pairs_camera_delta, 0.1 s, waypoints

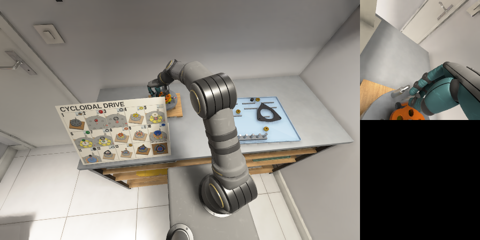R -131 -132 753, -5 52 85, -93 -33 15, 3, tips 13 31 104, 20 45 105, 5 48 105. Base. Head -6 57. Camera 691, 0 -55 -83

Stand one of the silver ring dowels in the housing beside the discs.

position x=+0 y=+4 z=+6 rotation rx=+0.4 ry=+0.3 rz=-0.2 grip=-3 thumb thumb_x=+1 thumb_y=+9 thumb_z=-3 index index_x=-2 index_y=-5 index_z=-2 middle middle_x=+0 middle_y=-6 middle_z=-3 | base forward=+0 left=+1 turn_left=+0.0 | head pan=-0.2 tilt=+0.0
